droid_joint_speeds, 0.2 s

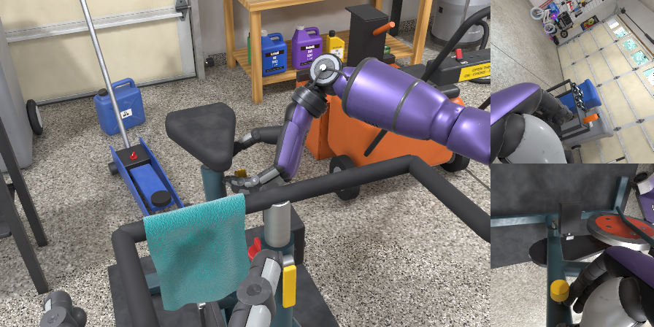R joints 61 44 -25 47 -92 79 -16, 995 -683 697, 88 36 -32, -46 47 -75, 36, tips 27 50 218, 36 113 220, 7 113 219, -22 114 213, -48 118 191. L joints 44 13 -39 138 0 -78 134, 697 -19 1092, 48 -87 6, -85 -46 25, 168, tips 26 19 216, 37 -182 218, 7 -183 219, -22 -184 213, -49 -181 180. Torso joints 273. Camera 485 202 1453, 38 -71 -59, -89 -44 -4

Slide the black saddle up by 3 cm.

[0.05, 0.00, 0.00, -0.16, 0.02, 0.03, -0.14, 0.76, -0.001, -0.012, 0.000, 0.000, 0.006, -0.003, 0.000, 0.011, 0.004, 0.000, 0.010, 0.000, 0.000, 0.007, 0.000, 0.00, 0.00, 0.00, -0.01, 0.00, 0.00, 0.00, 0.00, 0.000, 0.000, 0.000, 0.000, 0.000, 0.000, 0.000, 0.000, 0.000, 0.000, 0.000, 0.000, 0.000, 0.000, 0.000, -0.001]
